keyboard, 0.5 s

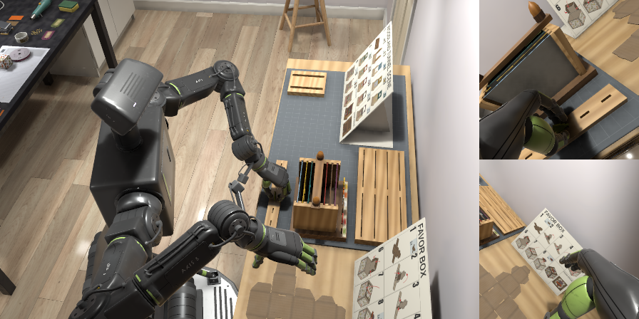R 29 949 553, 0 100 0, 100 0 7, 96, tips 15 -12 123, 21 106 124, 4 106 125, -13 107 122, -28 104 102. L 28 1287 998, -4 100 1, -97 -4 25, 14, tips 16 -32 124, 24 -61 126, 7 -61 125, -10 -40 65, -22 -40 58. Base. Camera 1332, -5 74 67, 100 7 0

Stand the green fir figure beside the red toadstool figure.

L> r10 w3 q2 l1 little 0 1 1
